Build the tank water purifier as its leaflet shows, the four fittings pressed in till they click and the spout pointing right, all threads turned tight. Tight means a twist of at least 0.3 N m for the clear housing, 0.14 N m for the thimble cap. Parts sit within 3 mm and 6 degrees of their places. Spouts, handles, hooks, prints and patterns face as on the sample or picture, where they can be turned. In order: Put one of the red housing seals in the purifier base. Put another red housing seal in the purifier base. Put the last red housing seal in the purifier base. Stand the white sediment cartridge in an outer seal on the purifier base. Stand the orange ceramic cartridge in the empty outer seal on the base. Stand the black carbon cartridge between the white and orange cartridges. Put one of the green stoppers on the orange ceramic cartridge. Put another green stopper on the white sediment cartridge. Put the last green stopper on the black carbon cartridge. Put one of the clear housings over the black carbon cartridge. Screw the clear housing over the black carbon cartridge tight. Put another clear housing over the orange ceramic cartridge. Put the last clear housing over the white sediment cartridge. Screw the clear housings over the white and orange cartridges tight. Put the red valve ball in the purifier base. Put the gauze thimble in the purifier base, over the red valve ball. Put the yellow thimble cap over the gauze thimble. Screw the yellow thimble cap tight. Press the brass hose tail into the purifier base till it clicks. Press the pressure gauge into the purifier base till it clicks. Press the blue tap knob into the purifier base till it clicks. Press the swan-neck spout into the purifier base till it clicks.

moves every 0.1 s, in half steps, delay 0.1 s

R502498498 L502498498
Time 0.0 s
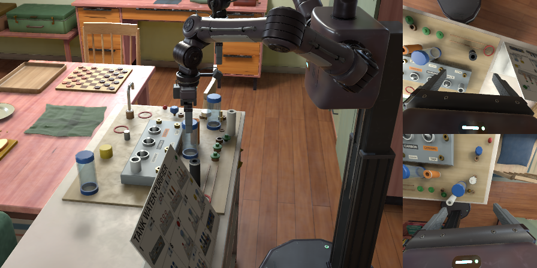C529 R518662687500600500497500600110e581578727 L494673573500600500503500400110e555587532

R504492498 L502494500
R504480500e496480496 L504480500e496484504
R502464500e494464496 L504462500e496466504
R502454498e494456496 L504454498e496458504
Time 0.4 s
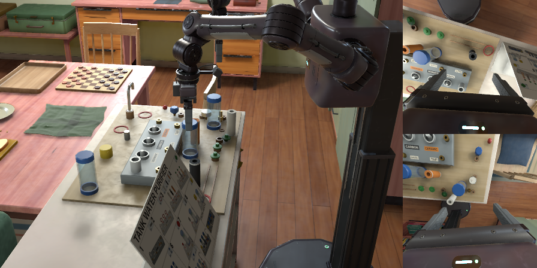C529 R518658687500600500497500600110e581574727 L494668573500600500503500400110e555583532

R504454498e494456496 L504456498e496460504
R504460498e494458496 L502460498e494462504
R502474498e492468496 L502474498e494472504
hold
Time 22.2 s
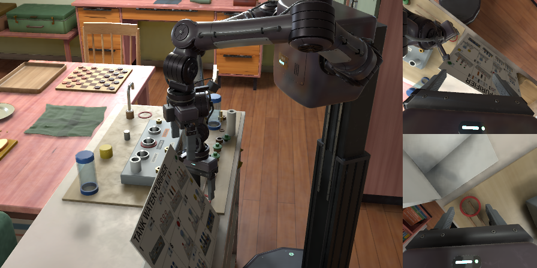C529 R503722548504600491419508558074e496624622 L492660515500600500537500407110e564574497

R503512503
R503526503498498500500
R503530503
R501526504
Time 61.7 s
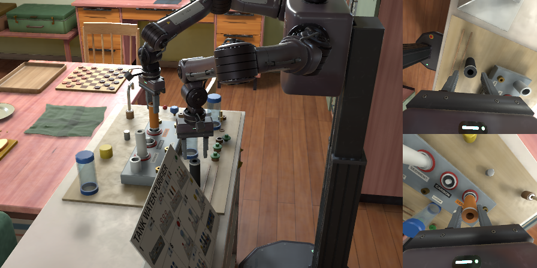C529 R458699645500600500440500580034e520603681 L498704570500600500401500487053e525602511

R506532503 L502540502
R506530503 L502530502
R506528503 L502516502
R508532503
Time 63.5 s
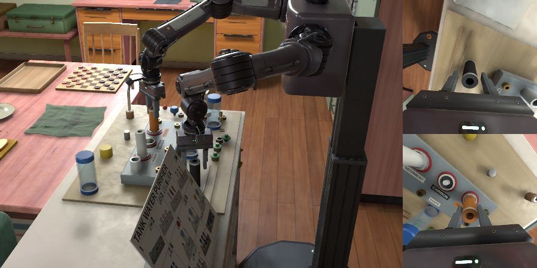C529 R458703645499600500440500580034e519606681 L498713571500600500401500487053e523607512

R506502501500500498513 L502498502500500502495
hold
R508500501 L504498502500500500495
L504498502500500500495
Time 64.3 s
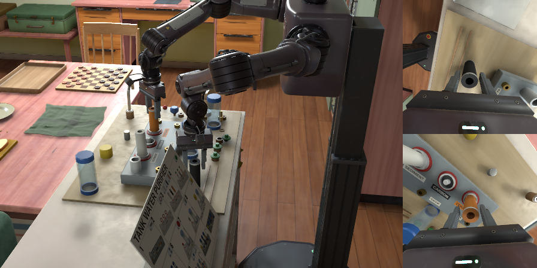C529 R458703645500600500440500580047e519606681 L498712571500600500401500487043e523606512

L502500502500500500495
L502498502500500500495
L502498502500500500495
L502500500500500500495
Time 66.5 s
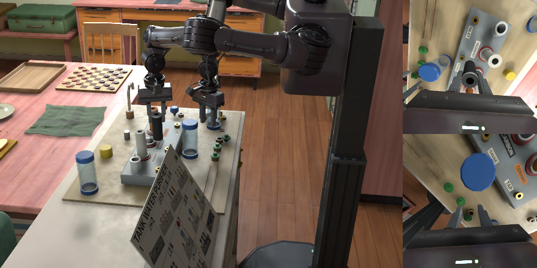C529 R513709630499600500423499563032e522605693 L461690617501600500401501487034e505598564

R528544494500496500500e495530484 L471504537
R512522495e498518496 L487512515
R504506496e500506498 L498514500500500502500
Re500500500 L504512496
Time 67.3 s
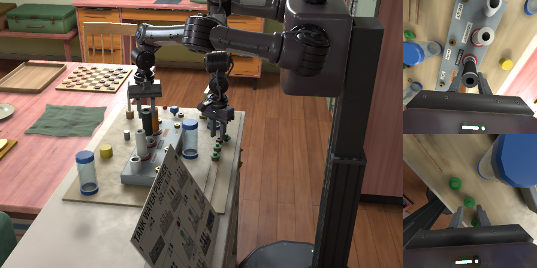C529 R518717629500600500421500561032e521609691 L455693624500600500401500487034e505602572

hold
hold
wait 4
L506498496
R500500498
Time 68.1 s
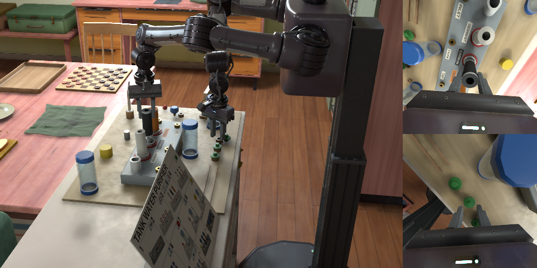C529 R518717629500600500421500561032e521609691 L455694624500600500401500487034e505602571

hold
hold
hold
R502514500 L504502500
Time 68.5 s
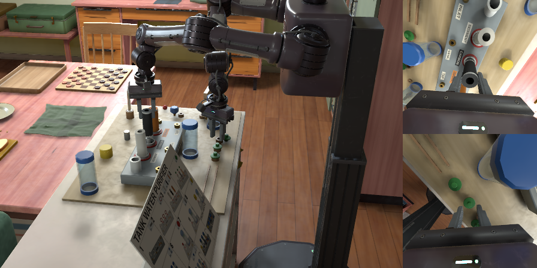C529 R517717628500600500421500561032e521609691 L455693623500600500401500487034e505602571

R502528498498500500500 L504504500
R502534498 L504506500
R502532498500500500500 L504508500
R502518498 L504512498
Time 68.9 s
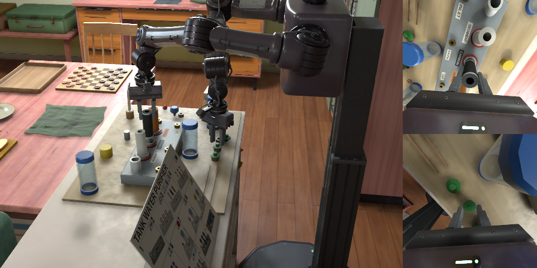C529 R517725628500600500421500561032e520614690 L455695624500600500401500487034e505603571

R502504500 L504516498
L504518498
L504520498498500500500
L506524497
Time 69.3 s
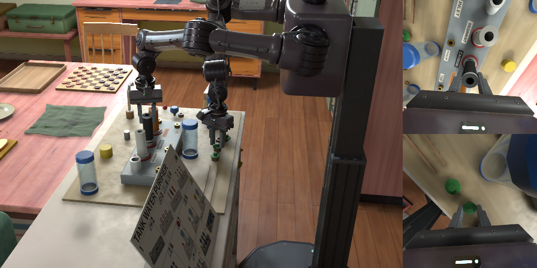C529 R517725628500600500421500561032e520615690 L455699623499600500401499487034e504605572

L506526497
L506526497
L506524497
L506526497
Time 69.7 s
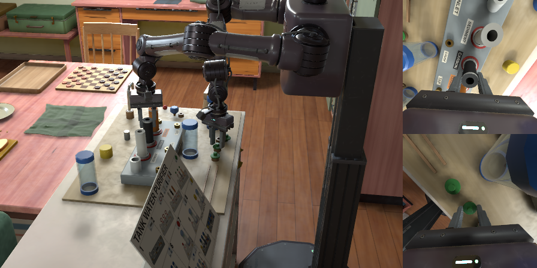C529 R517725628500600500421500561032e520615690 L455703624499600499401499487034e504608573

L506534497
hold
hold
hold
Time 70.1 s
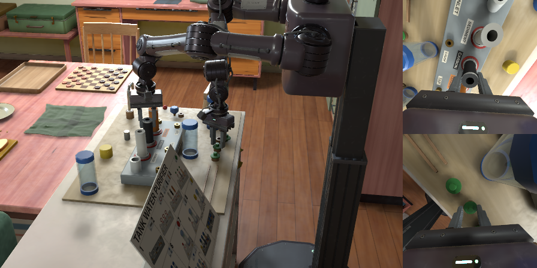C529 R518725628500600500421500561032e520615690 L455703623500600500401500487034e504608574

hold
R496500500
hold
hold
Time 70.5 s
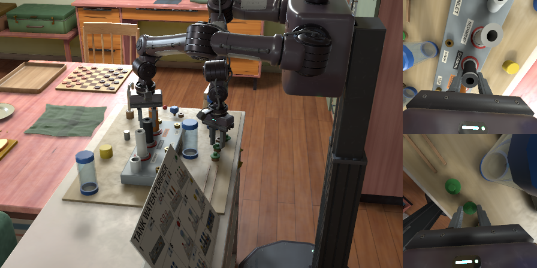C529 R517725628500600500421500561032e520615690 L455703623500600499401499487034e504608574

hold
L506526497
L506518497
R498498500 L506510499
R500498498500500500494 L506502499500502500513
L506500499
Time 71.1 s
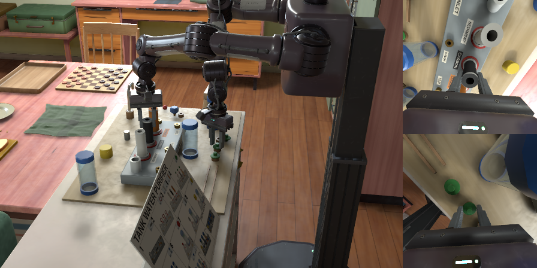C529 R517725628500600500421500561032e520615690 L455703624500600499401500487034e504608573

R504498500 L506500499500500500500
hold
R504498500500500500494
R502500500
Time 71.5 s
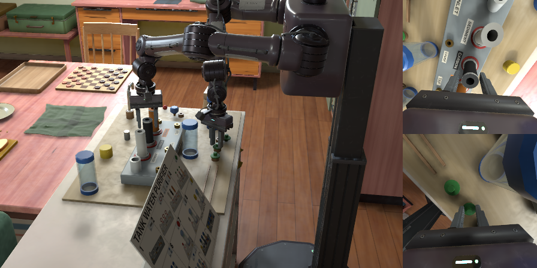C529 R517725628500600500421500561020e520615690 L455703624500600499401500487047e504608572

R502500500500500500494
hold
R502500500500500500495
hold
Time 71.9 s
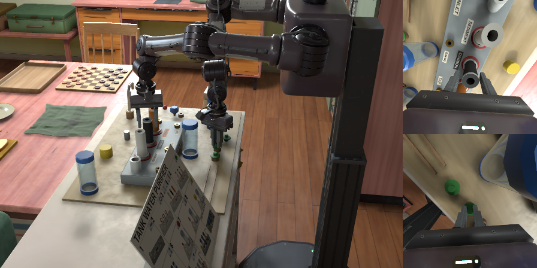C529 R517725628500600500421500561013e520615690 L455703624500600499401500487047e504608572

R502496502 L504496500
R500480502e500482502 L504478500e503486512
R498458502500500502496 L504456496
R484428505500502502500 L507438483
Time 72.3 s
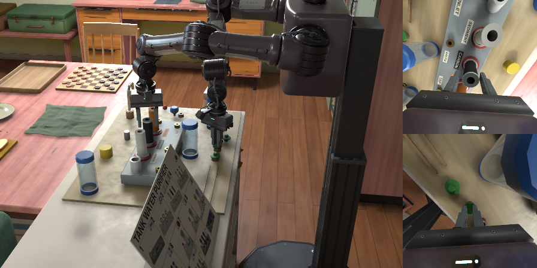C529 R517722628500600499421501561012e520611691 L455699624500600499401500488047e504604572

R471406509500504500500 L513434465
R459394512500506498500e514436523 L522448430
R453394514500508500500e518434521 L531470397
R443402515502508500500 L536482381
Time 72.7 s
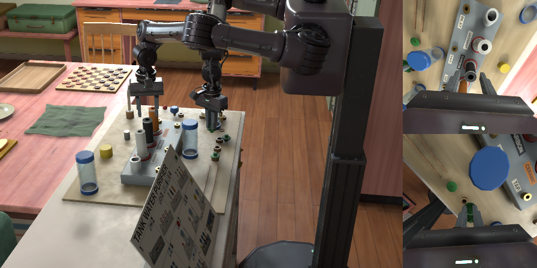C529 R509701631500600499423501564012e524597696 L459687612499600499401499487047e506596554

R433418518502508500500 L536484377
R414448525500512500500 L536482379e537484394
R396478533500514500500 L536484381e546484402
R387490538500514500500 L536484381
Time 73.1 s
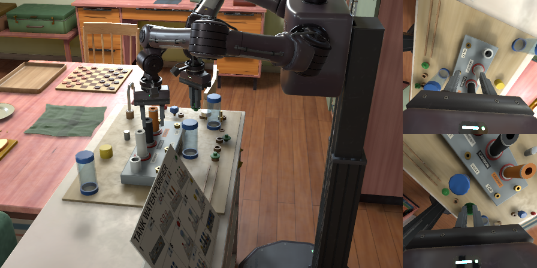C529 R491686635500600500429500570012e525592696 L466684585499600500401499487047e515593528

R387492538500514502500 L536482381
R392492533500514502500 L534482383
R402494530500514502500 L533484393
R430504522500510502500e487516447 L527488417500500500500
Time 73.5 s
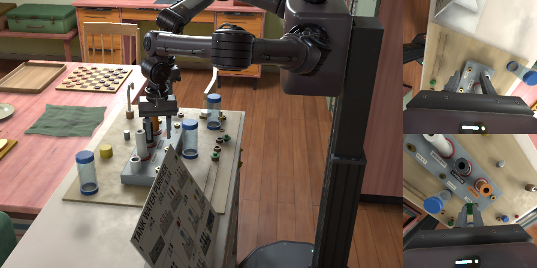C529 R466685643501600500437501577012e522595687 L473680558499600500401499487047e529594509

R459514516 L520490446
R483516509500502502500 L510494477
R499516508 L504496498
R504514506 L502498504
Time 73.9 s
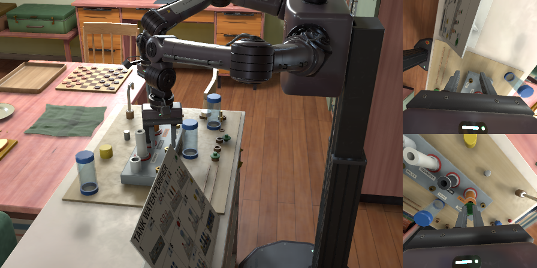C529 R458688645500600500440500580012e521597682 L476679548499600500401499487047e534596504

R504508502
R504502500
hold
hold
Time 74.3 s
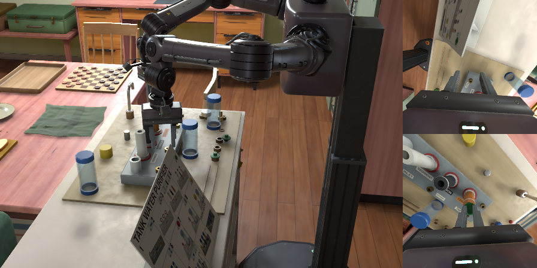C529 R458689645500600500440500580012e521598682 L476679548500600500401500488047e534596504

hold
hold
hold
hold
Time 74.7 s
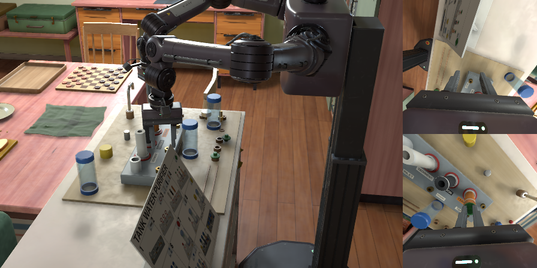C529 R458689645500600500440500580012e521598682 L476679548500600500401500487047e534596504

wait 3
R508498503 L502498504
hold
R506498503
hold
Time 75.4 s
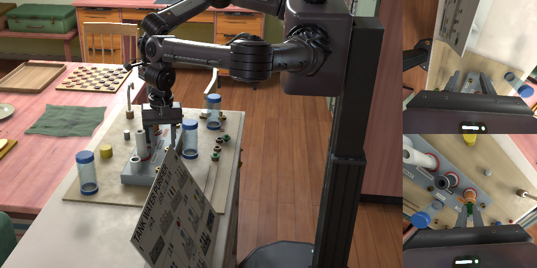C529 R458689646500600500440500580012e521597683 L476679548500600500401500487047e534596504

hold
R502502500498500500500
R500506500
R500508500498500502500
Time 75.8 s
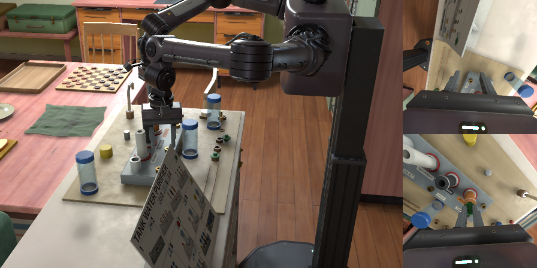C529 R458690645500600499440501580012e521598683 L476679548500600500401500487047e534596504

R502508502
R504508504
R504506502
R504504502
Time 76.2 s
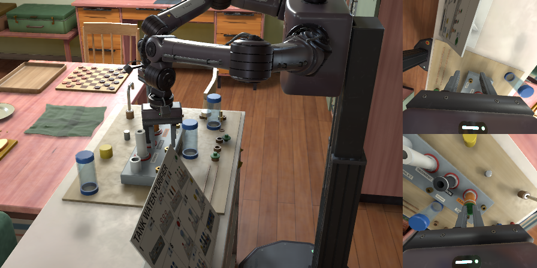C529 R458692645499600498440501580012e520599683 L476679548500600500401500487047e534596504

hold
hold
hold
R506510501
R506522501
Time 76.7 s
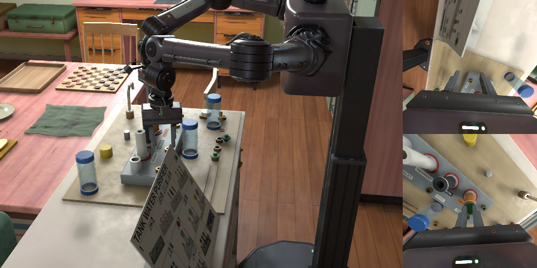C529 R458692645499600498440501580012e520600683 L476679548500600500401500487047e534596504

R506526503
R506526503
R506528503
hold
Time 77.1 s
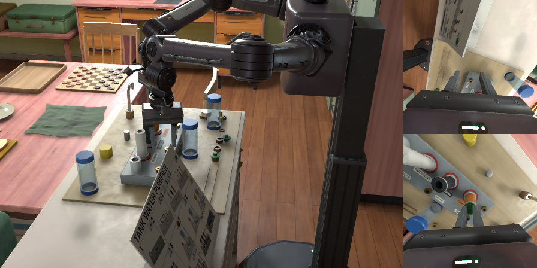C529 R458694645498600499440500580012e520601683 L477679548499600500401499487047e534595504

R506528503
hold
R508526503
R508520503
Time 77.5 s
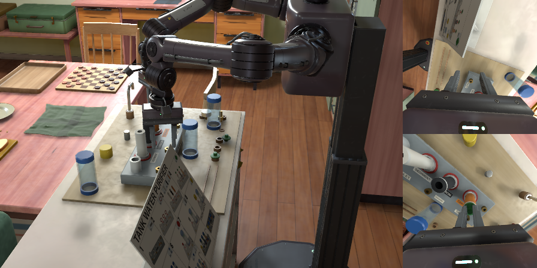C529 R458694645498600498440500580012e520601683 L476679548499600500401499488047e533596505

R506514503
R506508501
R506502501500500498514
hold
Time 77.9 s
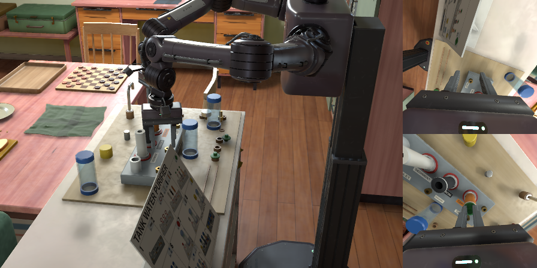C529 R458694645499600499440500580012e520601683 L476679548500600500401500487047e534596505

L504496502
hold
R504494502 L506498503500500500494
R506478501 L513506517500496500500
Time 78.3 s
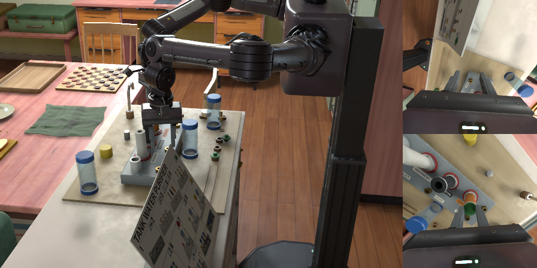C529 R458694645499600499440501580026e520601683 L476679548500600500401500487047e534596504

R512462501 L523516532500492500500e487496511
R532462503498500502500 L535528555500488500500
R559474505497500506500 L547538576500484500500
R585498505495500508500e525486580 L556544588500480500494
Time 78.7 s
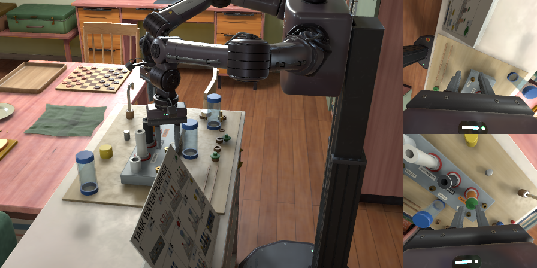C529 R462688645498600498440501580026e523596692 L481684557500600500402500480041e530596507

R605522505493500509506e529500584 L558546591500478500500
R611540503493500511500e531514582 L558548591500478500497
R610550499493498511500 L556550592500480500500
R608554499493498509500 L556550590502480500500e447518565
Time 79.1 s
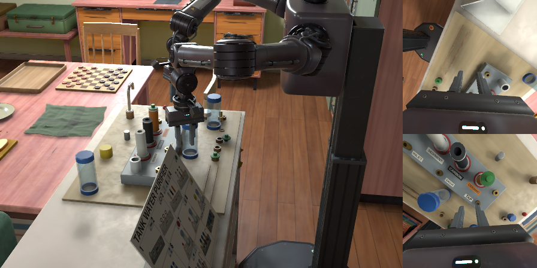C529 R484693646489599493440499580032e530598710 L494695577500600499406499465032e520599517

R608554501493500509500 L556548590502478500500e448522573
R611552503493500511500 L558548591500478500500e447530583
R609552503493500511500 L558548591500478500500e451536590
R604550501493500511500 L555546586502480500500e463540585
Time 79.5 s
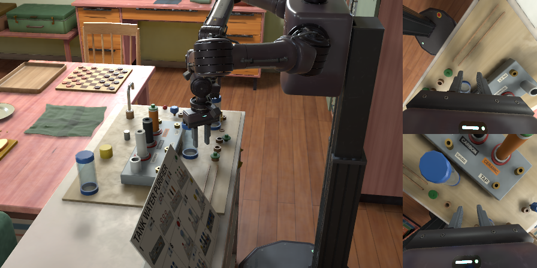C529 R508705645481597487440499580032e535605720 L506706598500600499413500450032e509605535

R594546500493498509500 L551544576502482500500e473544579
R564540499495500506500 L534540551500486500500e481536562
R534534499 L516532525
R514522499 L507520507502498500500
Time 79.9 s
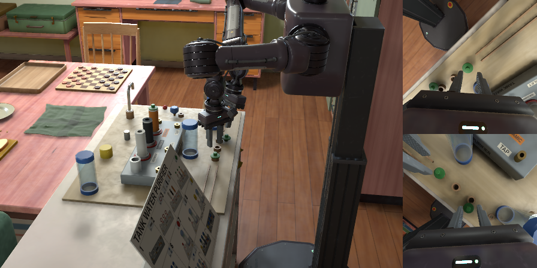C529 R525715646476595483440499580032e537613724 L515715612500600499420500440032e505613548

hold
hold
R502498498
hold
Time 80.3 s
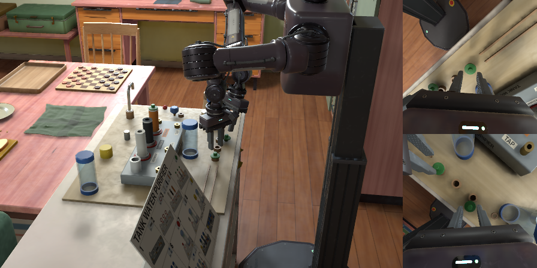C529 R526717646476596483440499580032e538614724 L516717613500600500420500440032e505614548

hold
hold
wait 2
R500498498 L500500498
R500500496 L500500496
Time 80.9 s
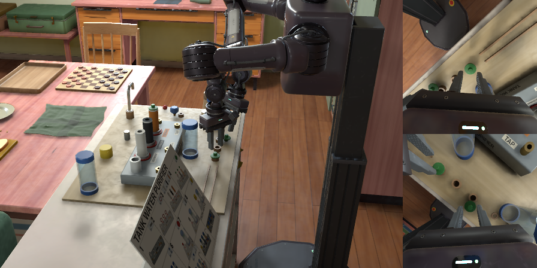C529 R526717646476596483440499580032e537614724 L515717613500600500420500440032e505614548

R500500496
hold
hold
L502514498
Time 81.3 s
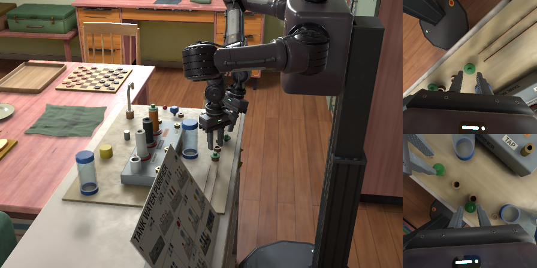C529 R526717645476596483440499580032e537614723 L515717612500600500420500440032e505614548

L502530498
L502536498498500502500
L502532498
L502518500
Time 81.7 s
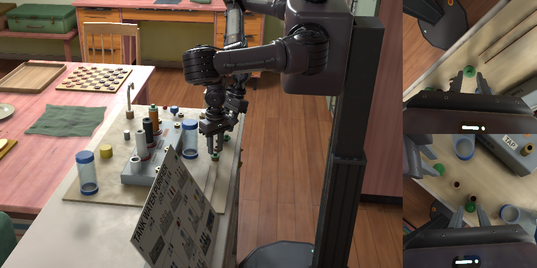C529 R526717645476596483440499580032e537614723 L515724612500600499420499440032e505618550

hold
hold
L504500498502500500494
hold
